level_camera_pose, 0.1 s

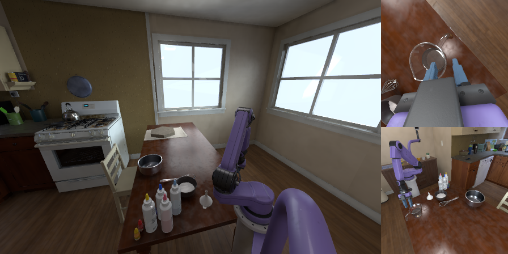R 310 585 749, 3 91 42, 94 12 -32, 40. Camera 708, 0 33 94, 100 0 0
R577646437503591542594512468040

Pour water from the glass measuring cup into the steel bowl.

R578653440503591542594512468036
